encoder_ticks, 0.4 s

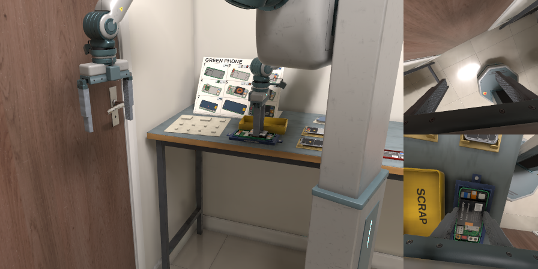R joints 48 64 -94 126 -132 69 53, 360 -330 38, 0 0 -100, -30 95 0, 64. L joints 114 -23 142 126 -84 -44 -95, 464 319 218, 0 0 -100, 0 -100 0, 128. Torso joints 909. Base. Camera -365 922 534, 60 -73 -34, -77 -63 0
2598,2775,975,3481,547,2834,2656,64,3343,1781,3663,3483,1088,1548,970,128,909,0,0,2048

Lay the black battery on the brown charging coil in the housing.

2593,2774,972,3478,542,2829,2658,61,3342,1781,3664,3483,1089,1548,969,128,909,0,0,2048
